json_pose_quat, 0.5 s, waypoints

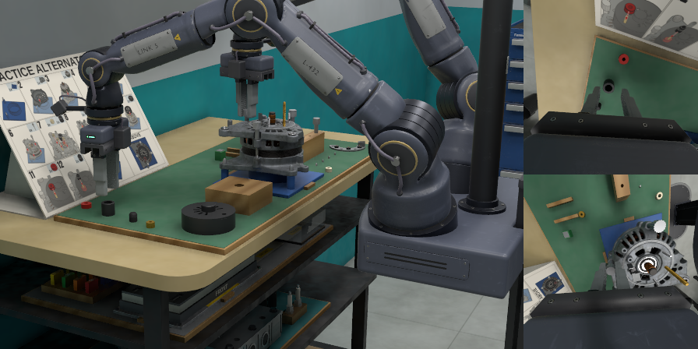R 490 -13 152, 0 0 -100, -99 15 0, 15. L 590 348 67, 0 0 -100, 20 -98 0, 38. Base. Camera -387 1596 547, 44 -85 -28, -89 -46 1
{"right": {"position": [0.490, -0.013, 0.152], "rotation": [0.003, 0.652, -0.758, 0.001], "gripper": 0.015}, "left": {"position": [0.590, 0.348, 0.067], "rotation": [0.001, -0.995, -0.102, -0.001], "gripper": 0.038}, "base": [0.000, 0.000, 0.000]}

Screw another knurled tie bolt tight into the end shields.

{"right": {"position": [0.490, -0.012, 0.152], "rotation": [0.004, 0.528, -0.849, 0.001], "gripper": 0.030}}
